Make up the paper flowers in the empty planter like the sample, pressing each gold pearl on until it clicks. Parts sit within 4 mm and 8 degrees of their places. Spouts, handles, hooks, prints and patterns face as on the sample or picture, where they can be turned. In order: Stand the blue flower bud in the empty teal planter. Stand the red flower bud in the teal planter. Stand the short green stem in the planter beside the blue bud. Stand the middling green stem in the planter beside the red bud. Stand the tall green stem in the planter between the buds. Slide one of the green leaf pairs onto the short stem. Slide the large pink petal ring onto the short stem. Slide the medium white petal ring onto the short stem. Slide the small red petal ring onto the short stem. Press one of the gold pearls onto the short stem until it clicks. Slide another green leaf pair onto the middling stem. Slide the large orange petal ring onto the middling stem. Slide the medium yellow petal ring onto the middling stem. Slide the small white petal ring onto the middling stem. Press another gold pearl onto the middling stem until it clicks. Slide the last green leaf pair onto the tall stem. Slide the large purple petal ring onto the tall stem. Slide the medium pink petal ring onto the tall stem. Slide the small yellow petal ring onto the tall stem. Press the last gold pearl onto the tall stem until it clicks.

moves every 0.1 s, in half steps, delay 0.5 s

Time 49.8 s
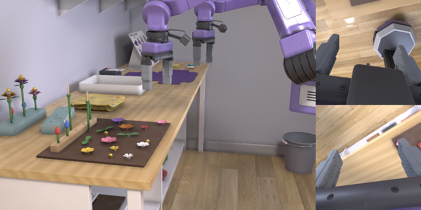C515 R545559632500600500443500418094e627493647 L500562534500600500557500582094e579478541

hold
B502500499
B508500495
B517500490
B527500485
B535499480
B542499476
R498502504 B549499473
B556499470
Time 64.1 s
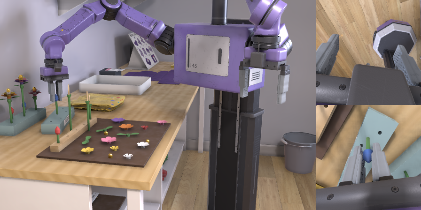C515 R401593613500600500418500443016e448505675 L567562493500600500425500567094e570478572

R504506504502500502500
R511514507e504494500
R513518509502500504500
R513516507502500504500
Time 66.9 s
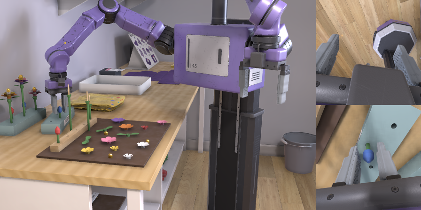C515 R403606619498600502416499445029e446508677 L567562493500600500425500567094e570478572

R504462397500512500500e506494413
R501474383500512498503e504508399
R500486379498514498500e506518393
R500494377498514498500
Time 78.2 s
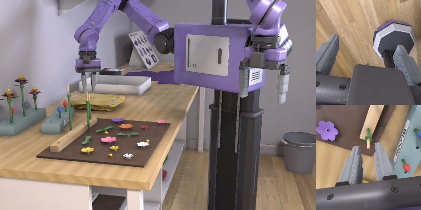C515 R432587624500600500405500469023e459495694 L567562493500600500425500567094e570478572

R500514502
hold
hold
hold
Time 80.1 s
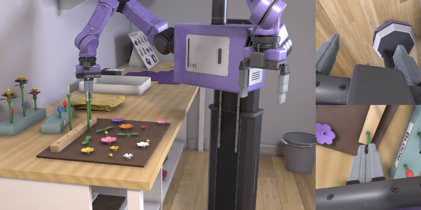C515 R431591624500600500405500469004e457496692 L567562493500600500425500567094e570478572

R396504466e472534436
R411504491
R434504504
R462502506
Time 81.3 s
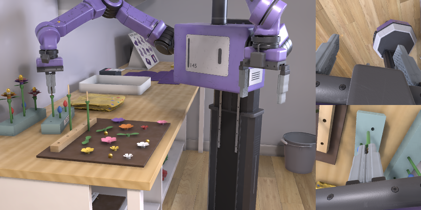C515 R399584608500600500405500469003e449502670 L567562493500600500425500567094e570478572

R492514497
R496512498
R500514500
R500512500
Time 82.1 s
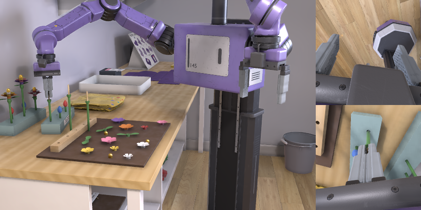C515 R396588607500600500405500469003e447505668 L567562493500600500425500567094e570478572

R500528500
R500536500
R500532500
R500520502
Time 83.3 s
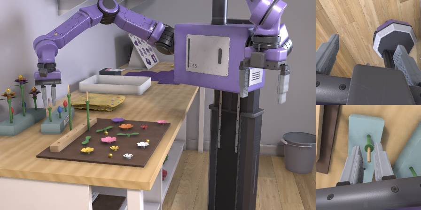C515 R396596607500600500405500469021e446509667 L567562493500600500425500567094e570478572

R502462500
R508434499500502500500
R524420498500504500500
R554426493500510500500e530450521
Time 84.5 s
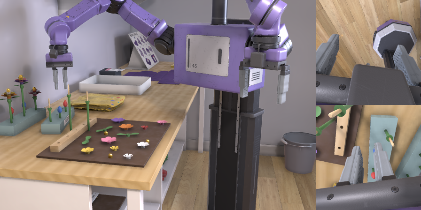C515 R411578605500600500402500479021e452497672 L567562493500600500425500567094e570478572

hold
hold
R500500500
hold
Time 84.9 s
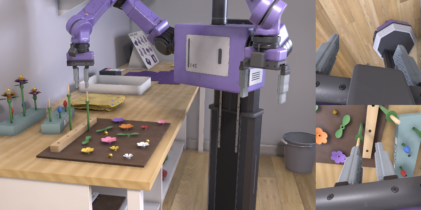C515 R431577603499600500400499493024e457491676 L567562493500600500425500567094e570478572

R500502498
R500514498e501498494
R500528498
R500538500
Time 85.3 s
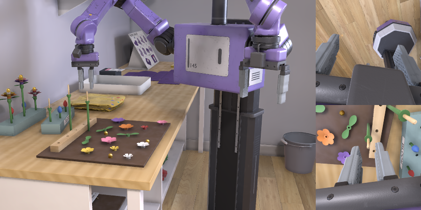C515 R434578602500600500400500494024e458491676 L567562493500600500425500567094e570478572

R500540500
R500536500
R500528500
R500516500498500502500
hold
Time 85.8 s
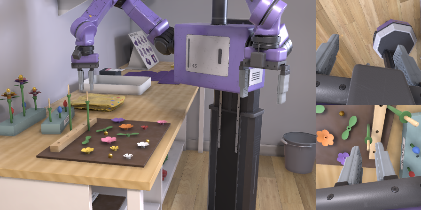C515 R434580602501600500400501494024e458491675 L567562493500600500425500567094e570478572

hold
hold
hold
R500500500500500500475
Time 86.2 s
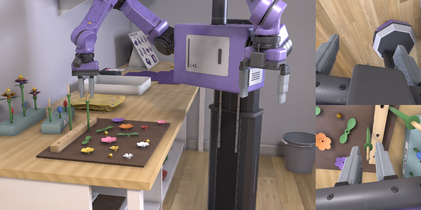C515 R434587602501600500400501494024e456493673 L567562493500600500425500567094e570478572

hold
hold
hold
hold
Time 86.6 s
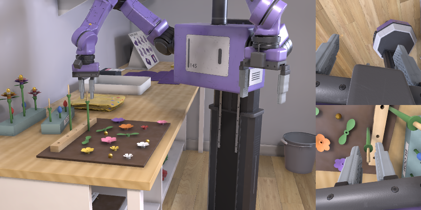C515 R434588602500600500400500494024e456493673 L567562493500600500425500567094e570478572

hold
R500480500
R498460502500502500500
R491432511500508500500
R482420526500516500500
R468428545500526500500
R458448562502536500500e521486546
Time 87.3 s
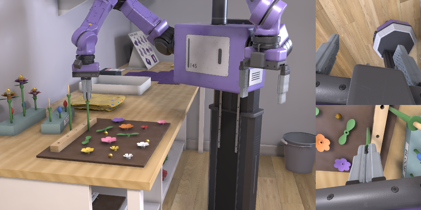C515 R434588602500600500400500494004e456493673 L567562493500600500425500567094e570478572

R449466571502542498500e518490544
R447472574502544500500
R445472574502544500500
R447472574502544500500e507508548
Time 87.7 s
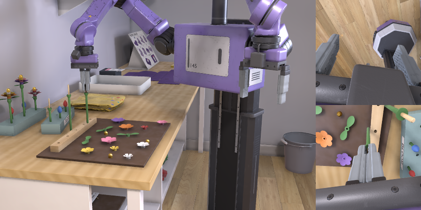C515 R432576605500600499400500501004e459490680 L567562493500600500425500567094e570478572

R451474569502542500500e472562579
R450476567502540500500e445614598
R449478569500542500500e441640594
R443482574500546500500e457630573
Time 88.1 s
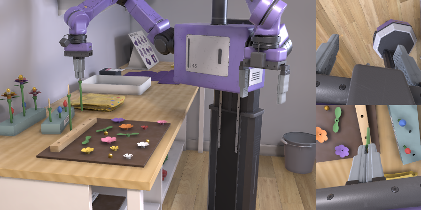C515 R423569617500600499403500525004e463488688 L567562493500600500425500567094e570478572

R445492574502546502500e471614551
R447502574502546502500e482596538
R451528569502544502500e487594529
R452554567502540500500e493596527
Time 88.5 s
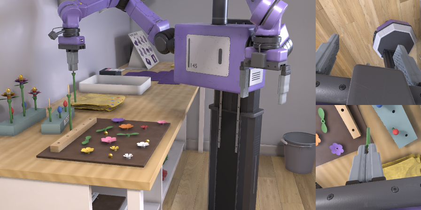C515 R416565628500600500411500546004e459497699 L568562493500600500425500567094e570478572

R459568554502532500500e496588520
R470564541502524500500
R484542522
R495520509
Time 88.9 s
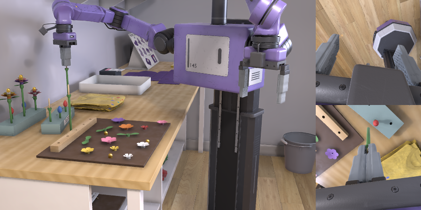C515 R405563642500600499430501571004e452523712 L567562493500600500425500567094e570478572

R500504502
hold
hold
R495508507
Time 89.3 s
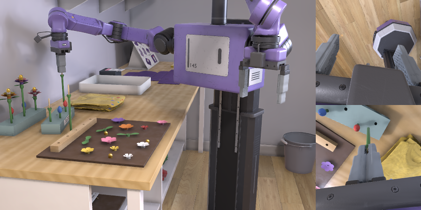C515 R399573651501600499443501582004e451534714 L567562493500600500425500567094e570478572

R491514511
R489518513
R491516511
R493514507
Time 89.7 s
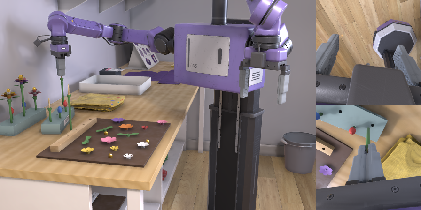C515 R398575652500600500445500584004e452536715 L567562493500600500425500567094e570478572

R496514502
R500512500
R502512500
hold
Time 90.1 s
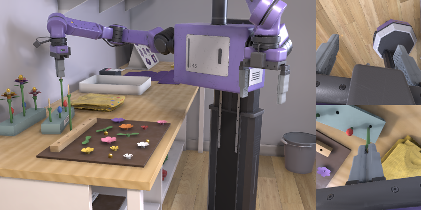C515 R396577654500600500445500584004e452538715 L567562493500600500425500567094e570478572

hold
hold
R500500500
hold
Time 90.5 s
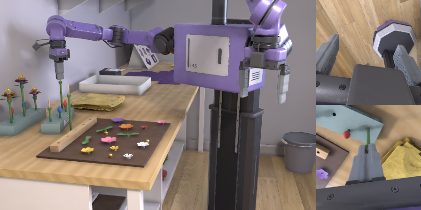C515 R396580655500600500445500584004e452539715 L567562493500600500425500567094e570478572

R500502500
R500514500
R500528500
R500534500
R500530500
R500520500
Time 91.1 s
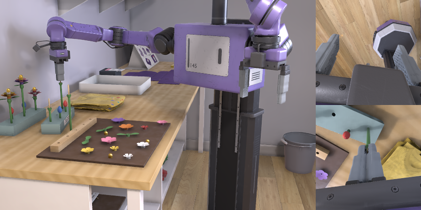C515 R396581655500600500445500584004e452539715 L567562493500600500425500567094e570478572

R500508500500502500518
hold
hold
hold
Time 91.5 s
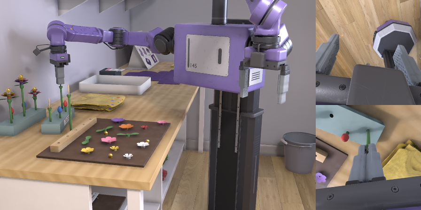C515 R396585655500600500445500584004e452540716 L567562493500600500425500567094e570478572

hold
hold
hold
R502500500
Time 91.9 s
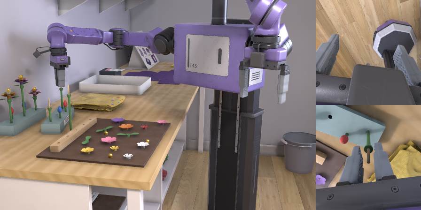C515 R396587655500600500446500584022e452541716 L567562493500600500425500567094e570478572

hold
hold
R500500500
hold
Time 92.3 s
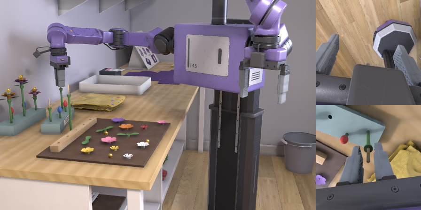C515 R396587655500600500446500584022e452541716 L567562493500600500425500567094e570478572

R500498500
R500486500
R500468500
R501442494
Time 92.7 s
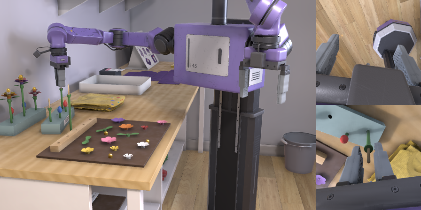C515 R396587655500600500446500584022e452541716 L567562493500600500425500567094e570478572

R507424485e493468491
R516430460e486460479
R528450433e483454468
R535470408e480444456
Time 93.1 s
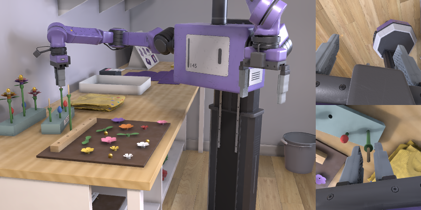C515 R396586655500600500446500584022e452541716 L567562493500600500425500567094e570478572

R540482394500498500503e481438448
R541486387
R543488387498500500500
R543488387
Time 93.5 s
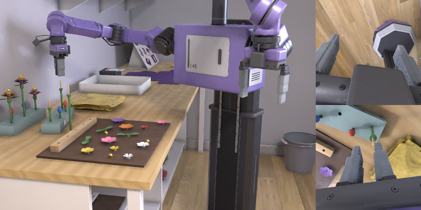C515 R397574651500600500446500584022e451536714 L567562493500600500425500567094e570479572

R543488387
R543488385
R541490387
R541494389
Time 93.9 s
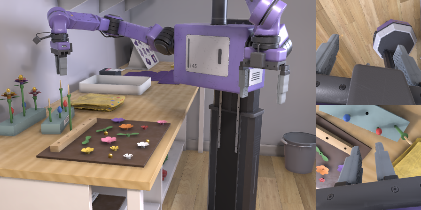C515 R404570632500600501445499584025e447525705 L567562493500600500425500567094e570478572

R538500396
R532506414
R522508440
R511506467
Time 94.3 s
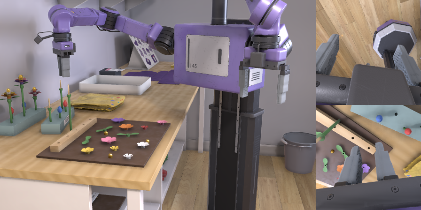C515 R412568612500600501445500584025e444517691 L567562493500600500425500567094e570478572

hold
hold
hold
hold
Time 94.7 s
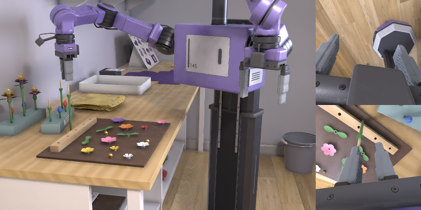C515 R418569594500600501445500584025e443514675 L567562493500600500425500567094e570478572

R498512500
R498526500
R498540502
R500542502
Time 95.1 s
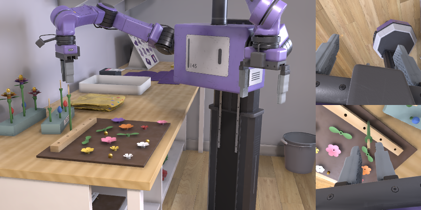C515 R419569591500600500445500584025e443513671 L567562493500600500425500567094e570478572

R500536500
R500526500
R500516500
hold
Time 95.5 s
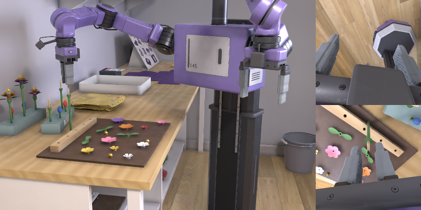C515 R419573591500600500445500584025e443515672 L567562493500600500425500567094e570478572

hold
hold
R502498500500500500475
hold
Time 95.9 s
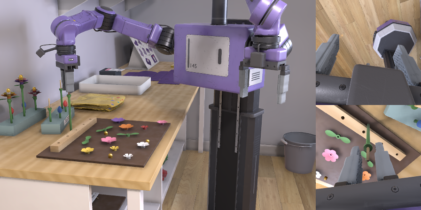C515 R419578591500600500445500584025e442517672 L567562493500600500425500567094e570478572

hold
R500500500
hold
hold
R500482500
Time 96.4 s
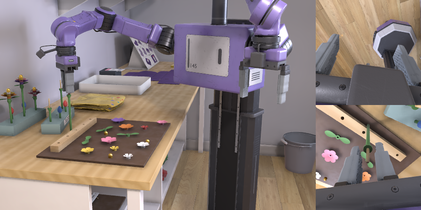C515 R419579591500600500445500584005e442517672 L567562493500600500425500567094e570478572

R498462502
R493432511
R486414525
R471410551
R457422575
R447436592
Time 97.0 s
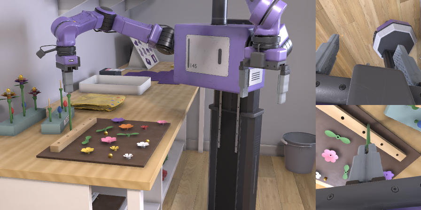C515 R419578591500600500445500584003e442517672 L567562493500600500425500567094e570478572

R443446598
R442466602
R442490602
R447530592
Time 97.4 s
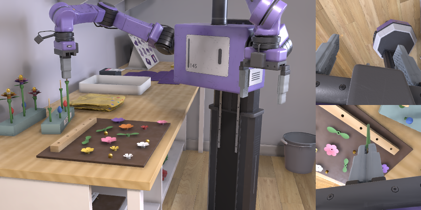C515 R417565595500600499445500584003e444512675 L567562493500600500425500567094e570478572

R455558577
R467568553
R479556532
R491534515
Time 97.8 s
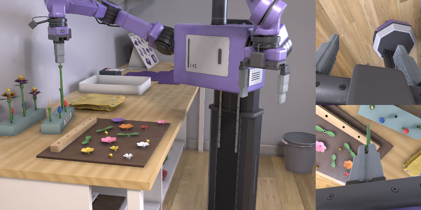C515 R407554612500600499445501584003e446511686 L567562493500600500425500567094e570478572

hold
hold
hold
hold
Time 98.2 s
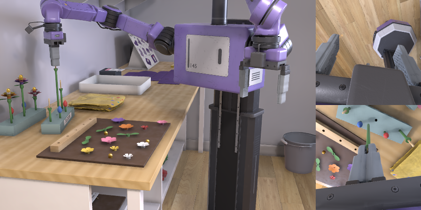C515 R399562627500600499445501584003e446516695 L567562493500600500425500567094e570478572

R497508506
R493514511
R491518513
R491516511
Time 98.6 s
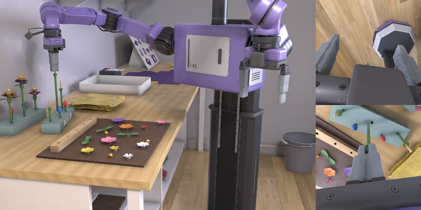C515 R398566628500600500445500584003e446519697 L567562493500600500425500567094e570478572

R493514509
R496514504
R500512500
R502512500
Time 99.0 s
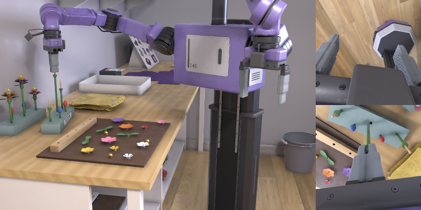C515 R397568629500600500445500584003e446519697 L567562493500600500425500567094e570478572

R500508500
hold
hold
hold
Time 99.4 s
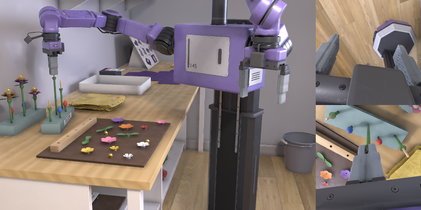C515 R396570631500600500445500584003e446520698 L567562493500600500425500567094e570478572

hold
R502514500
R500528500
R500536500
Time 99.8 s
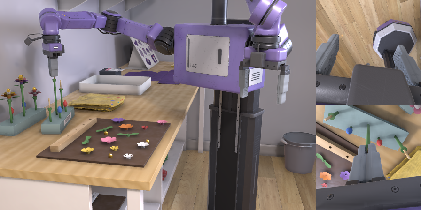C515 R396572631500600500445500584003e446521698 L567562493500600500425500567094e570478572

R500530500
R502518500
R502508500500500500518
hold
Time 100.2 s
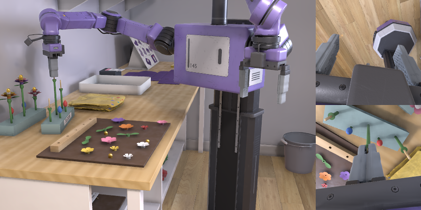C515 R396573631500600500445500584003e446521698 L567562493500600500425500567094e570478572

hold
hold
hold
hold
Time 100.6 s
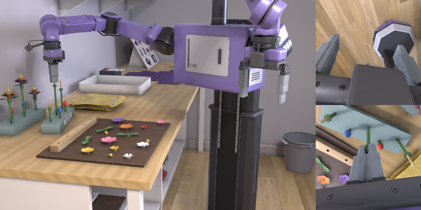C515 R396578631500600500445500584009e445523699 L567562493500600500425500567094e570478572

hold
hold
R500482500
R500464500
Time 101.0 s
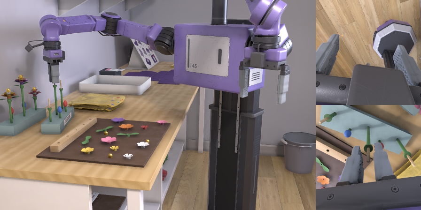C515 R396578631500600500446500584021e445523699 L567562493500600500425500567094e570478572

R506440495
R519430490500502500500
R542446480500506500500
R567476467500510500500
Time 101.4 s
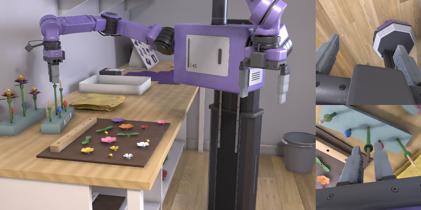C515 R396578631500600500446500584021e445523699 L567562493500600500425500567094e570478572

R586514457500514500500
R596538452500516500509
R598556450500516500500
R598560450500516498500
